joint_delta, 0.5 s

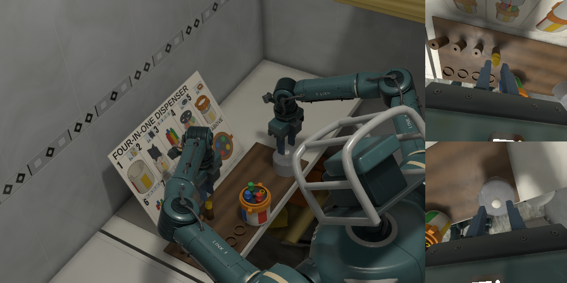R joints 107 40 -119 78 -73 75 25, 548 -269 100, 1 0 -100, 14 -99 0, 38. L joints 99 6 -106 59 106 -82 65, 561 27 113, 0 0 -100, 25 -97 0, 19. Torso joints 337. Base. Camera -467 706 1450, 60 -42 -68, -64 -76 -9

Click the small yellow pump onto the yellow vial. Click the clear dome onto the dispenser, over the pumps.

R482500497499491482501500 L484500495503488515512506 B500500500
